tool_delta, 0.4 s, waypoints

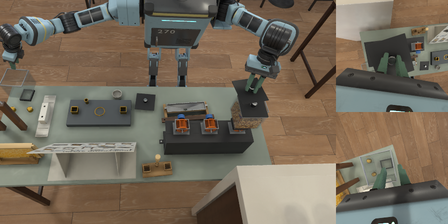R -699 997 831, -32 95 0, 3 1 100, 31. L 381 723 545, -10 94 -32, -96 0 28, 21. Base. Camera 1210, 7 86 51, 100 -8 0

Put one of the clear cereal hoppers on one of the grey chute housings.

R510504505499499501500 L500500500500500500479
